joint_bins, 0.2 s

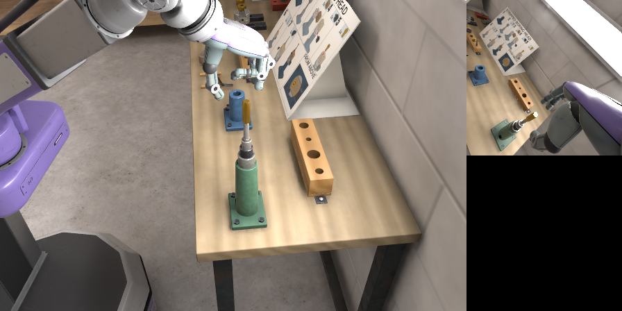R joints 17 122 144 29 -97 -43, 637 -79 317, 0 0 -100, 81 58 0, 54, tips 15 14 122, 24 85 123, 6 81 123, -9 31 78, -18 32 70. Torso joints 486. Camera 721 -673 705, -12 74 -67, 99 13 -3

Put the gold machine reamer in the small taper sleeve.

134 134 129 131 120 126 170 128 128 128 128 127 128 128 128 128 128 128 128 128 128 129 128
